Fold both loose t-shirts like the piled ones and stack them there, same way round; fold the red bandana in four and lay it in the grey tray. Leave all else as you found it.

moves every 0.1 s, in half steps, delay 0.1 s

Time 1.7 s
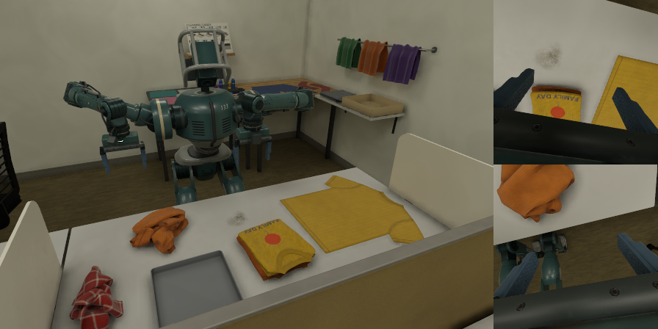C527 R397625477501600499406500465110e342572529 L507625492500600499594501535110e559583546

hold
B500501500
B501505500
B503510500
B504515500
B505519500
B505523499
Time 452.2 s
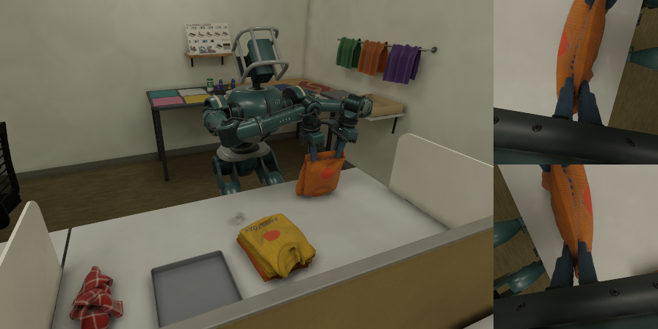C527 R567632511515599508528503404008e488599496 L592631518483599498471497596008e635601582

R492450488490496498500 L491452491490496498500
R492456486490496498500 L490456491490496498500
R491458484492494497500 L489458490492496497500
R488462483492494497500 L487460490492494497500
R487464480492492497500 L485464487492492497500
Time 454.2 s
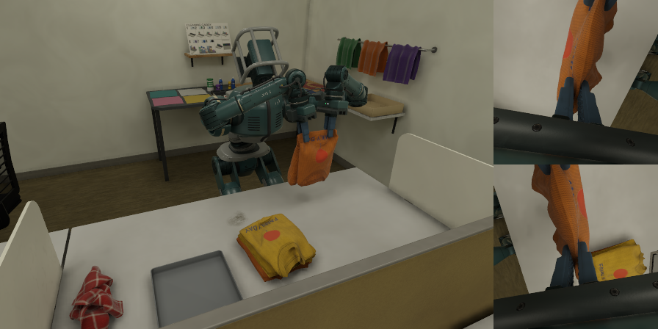C527 R554605492523597492543483411008e474583496 L577604503492597477455517588007e622584569

hold
hold
hold
B501498500
B502494501
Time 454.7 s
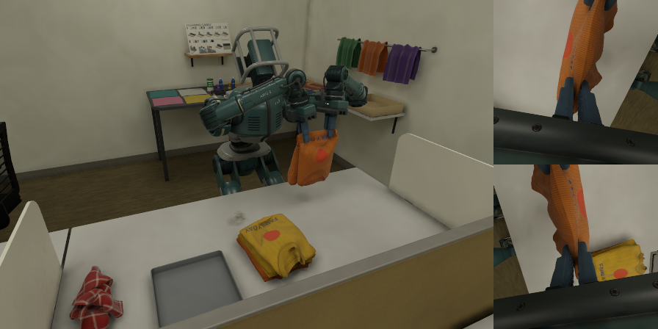C527 R554605492523597492543483411008e474583496 L577604503492597477455517588007e622584569

L499500498 B504489501
B505485501
B506481502
B507477502
B509473503
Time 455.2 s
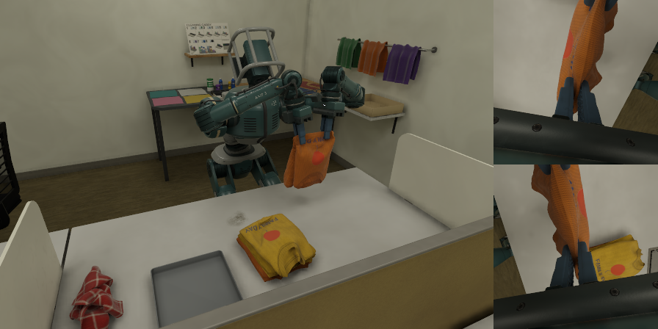C527 R549605487523597492544483412008e470583491 L572604498492597477455517588007e617584565

B510470503
B510468503
B511465503
B512463503
B512462504
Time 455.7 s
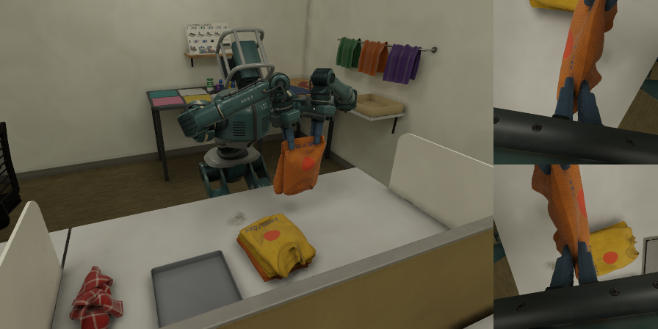C527 R538605475523597492545483412008e458583479 L560604486492597477454517587007e606584554

B512462504
B512462504
B512462503
B512462504
B512464504
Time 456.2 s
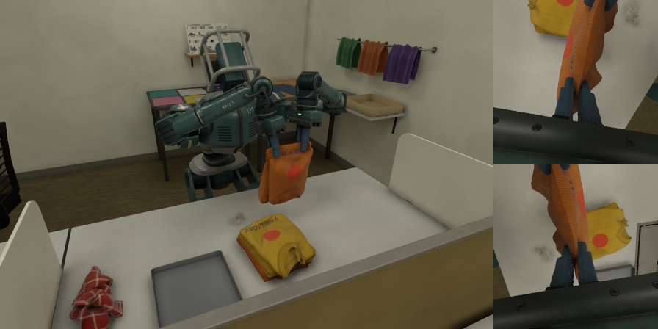C527 R524605460523597493546483413008e445583464 L546604472493597477453517587007e591584541

R500500500 B511466503
B510469503
B509472503
B508475502
B507478502
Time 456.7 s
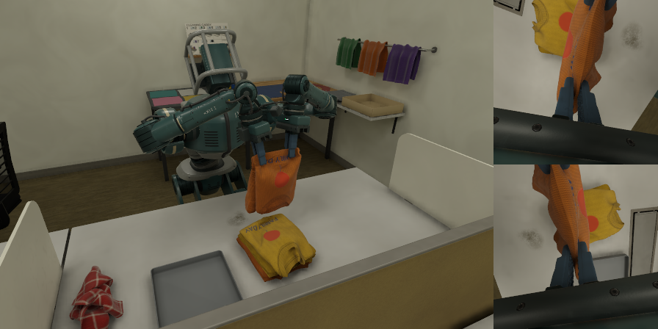C527 R513605448523597493547483413008e433583450 L535604460493597477452517586007e578584529

B506482502
B504486501
B503490501
hold
hold
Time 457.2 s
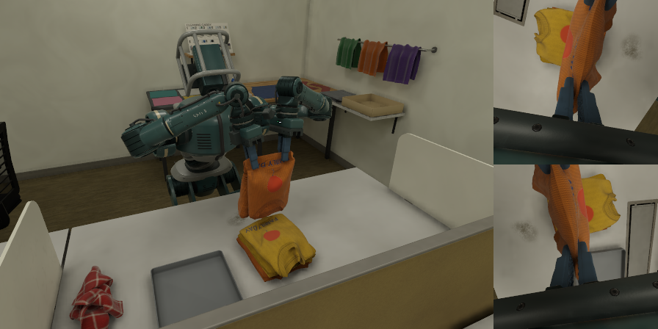C527 R507605442523597493547483414008e427583443 L530604454493597477451517586007e572584523

hold
hold
hold
hold
hold
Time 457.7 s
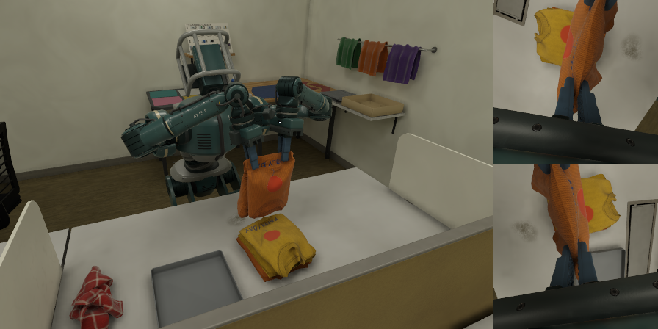C527 R508605442523597493547483414008e427583443 L530604454493597477451517586007e572584523

hold
hold
hold
hold
hold
hold
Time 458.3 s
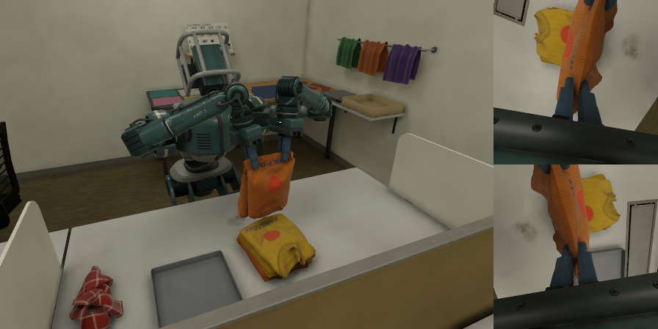C527 R508605442523597493547483414008e427583443 L530604454493597477451517586007e572584523

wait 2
R505498491497500499500 L505498491497500499500
R509496481497500497500 L509496481495500498500
R515494469494500496500 L515494469494500496500
R517494464491498495500 L517494464491498495500
R520494461491498495500 L520494461491498495500
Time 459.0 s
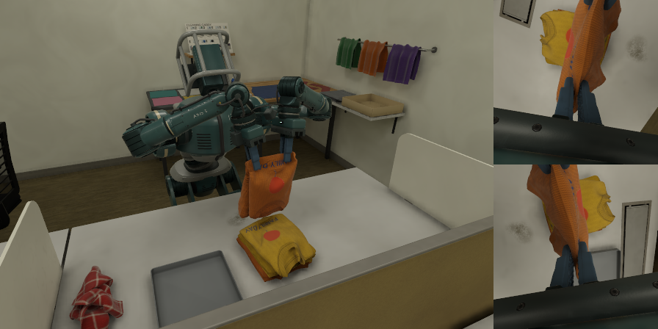C527 R509604439524597491547480414008e428583443 L532604451494596474452520585007e571584522

R520496461491500495500 L520496461491500495500
R520498461491500495500 L520496461491500495500
R518496461491500495500 L518498461491500495500
R518496461491500495500 L520496461491500495500
R520498461491500495500 L520498461489500496500
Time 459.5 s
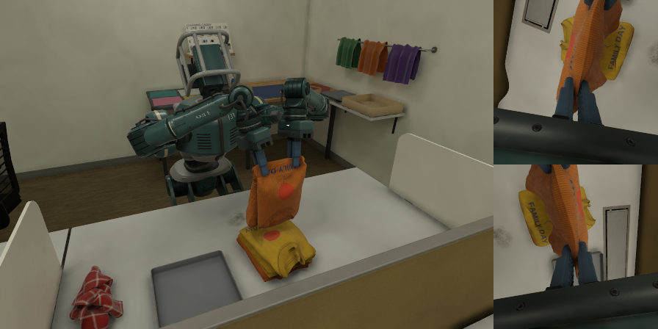C527 R514603428528595484546472416008e431583444 L537603440499594467452528583007e568583519

R520498461490500493500 L520498461489500496500
R520498461490500493500 L520500461491498495500
R520498461491500495500 L518500461491498495500
R520500461491498495500e513494505 L520500461491500495500
R522500460491498495500 L522502460491500495500
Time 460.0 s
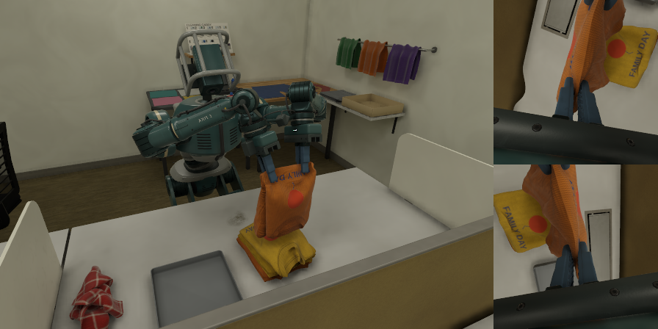C527 R519603417533592477545463418008e435584444 L542602430502592460453536581007e565583516

R519502459491500495500 L519502459491500495500
R522506460491500495500 L521506458491500495500
R522508460491500495500 L522508460491500495500
R522510460491500495500 L520510461489500496500
R521512462491500495500 L518512461489500496500
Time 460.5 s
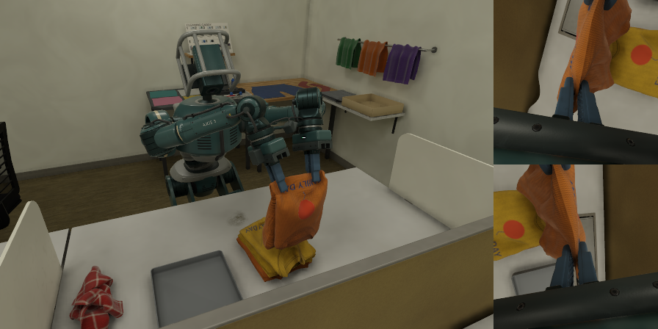C527 R525604407536588470544456422008e439584446 L548604419506588454455544578007e560584512

R518514466491500495500 L518516466491500495500
R517516469491500495500 L517516469491500495500
R514520472491500495500 L514520472491500495500
R514526476491500495500 L514528476491500495500
R511534480493500494500 L511536480494500496500
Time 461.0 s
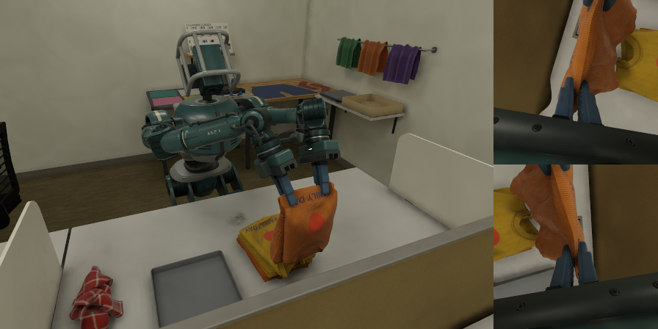C527 R530608398540584464542449425008e443587446 L552608410509584447457552574007e558587509

R509538485494500496500 L509536485494500496500
R500530496494500496500 L501530497494500496500
R495520509494500496500 L496520511495500498500
R487514525495500498500e461502487 L487512525495500498500
R481512537495500498500 L481512535495500498500
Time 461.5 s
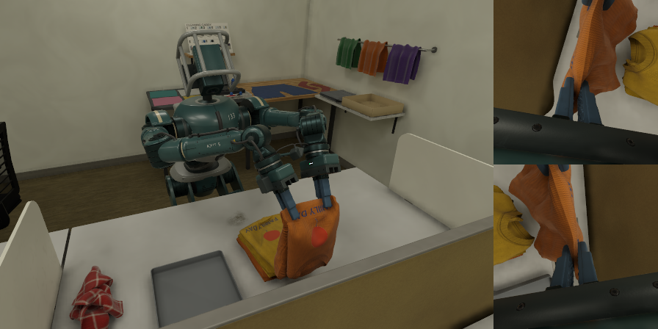C527 R531616395543581459540443428008e440592443 L553616408512581442459557571007e562592510

R477510541495500498500 L477512541495500498500
R476514539497500497500 L477512541495500498500
R479516536497500497500 L481514537497500497500
R482518532494500496500 L483516531497500497500
R483518531494500496500 L483518531494500496500
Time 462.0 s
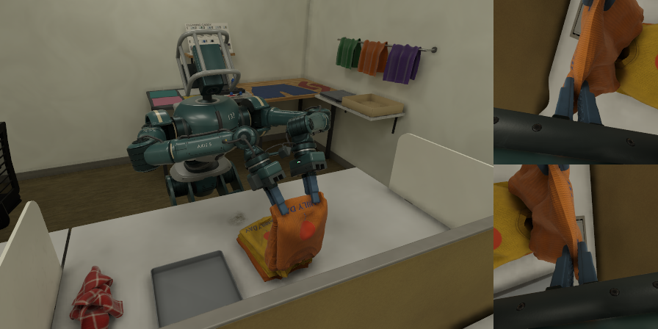C527 R525620405544578456538439431008e429594440 L548619418514578439460561568007e571594518

R483520530495500498500 L483520530494500496500
R487518525495500498500 L486518524495500498500
R490514517 L490512517495500498500
L496506511497500499500
L499502503
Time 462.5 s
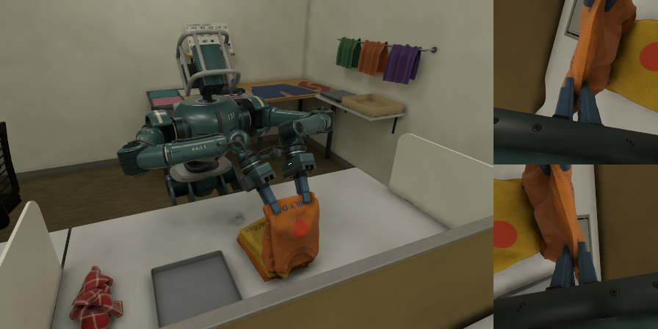C527 R522624412546574452536434434008e422596439 L544624425516574435462566565007e575596523

R500500500
hold
hold
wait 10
R498500501499500498500 L499500503
R496504506497500499500 L496502506497500499500
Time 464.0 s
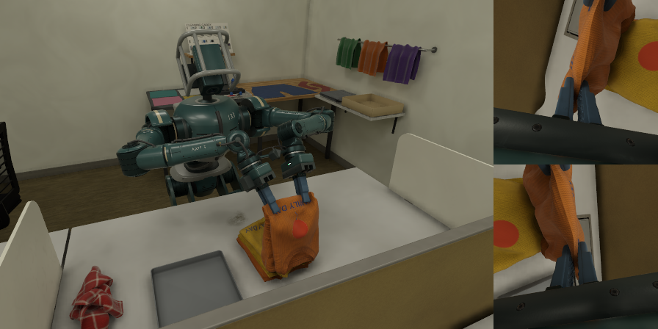C527 R521624413546575452537435434008e422596439 L544624425516574435462566565007e575597523

R494508511497500497500 L494506511497500497500
R490512517495500498500 L492512517497500497500
R487514521494500496500 L489514520494500496500
R486516524494500496500 L488516523494500496500
R488518523494498496500e482502499 L486516524494500496500
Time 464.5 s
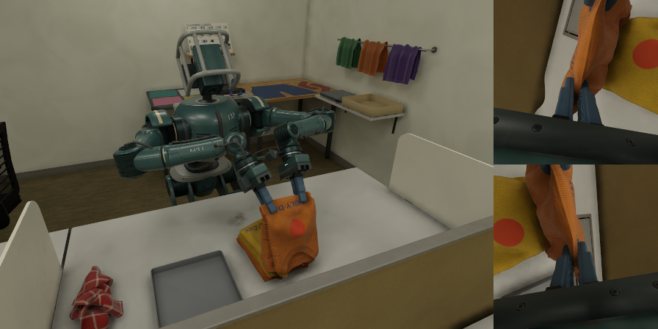C527 R519627416548572449535432436008e419598438 L542626428517572432463568563007e577598525

R487518521494498496500 L488516523494500496500
R487516521494500496500 L490518522494500496500
R488520523494500496500 L489518520494500496500
R489520520492500497500 L487520521494500496500
R489520520492500497500 L487520521494500496500
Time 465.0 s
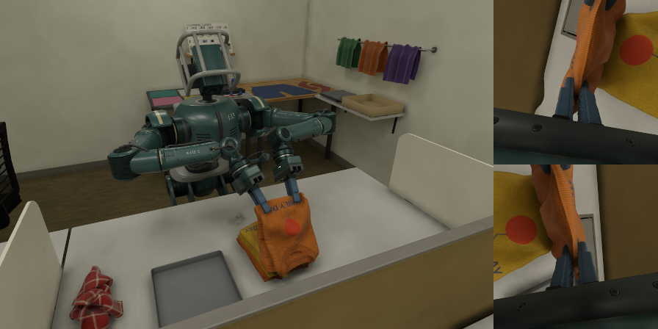C527 R516631422550567446533427440008e415600438 L539631434520567429466573559007e579600528

R489520520494500496500 L489520520492500497500
R489522520494500496500 L489522520492500497500
R488522518492500497500 L489522520494500496500
R488522518492500497500 L491522519494500496500
R488522518494500496500 L490520517491500495500
